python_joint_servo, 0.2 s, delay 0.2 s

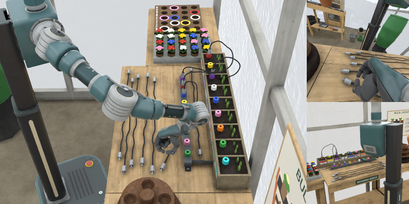R joints 58 65 -84 64 101 -103 -129, 350 -482 57, -27 -25 -93, -69 73 0, 0, tips 18 34 107, 19 53 108, 6 44 74, -10 40 66, -22 39 60. Torso joints 764. Base. Camera -40 -1353 1192, 28 69 -67, 92 -40 -3
arm.servo_j([1.012, 1.136, -1.469, 1.108, 1.762, -1.801, -2.259])
arm.gripper.move(0.000)
arm.move_thumb(0.018, 0.034, 0.107)
arm.move_index(0.019, 0.053, 0.108)
arm.move_middle(0.006, 0.044, 0.074)
arm.move_ring(-0.010, 0.040, 0.066)
arm.move_little(-0.022, 0.039, 0.060)
torso.move(0.764)
base.move(0.000, 0.000, 0.000)

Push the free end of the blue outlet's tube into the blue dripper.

arm.servo_j([1.005, 1.116, -1.466, 1.080, 1.772, -1.796, -2.249])
arm.gripper.move(0.015)
arm.move_thumb(0.018, 0.026, 0.107)
arm.move_index(0.017, 0.068, 0.108)
arm.move_middle(0.007, 0.044, 0.074)
arm.move_ring(-0.011, 0.040, 0.066)
arm.move_little(-0.021, 0.039, 0.060)
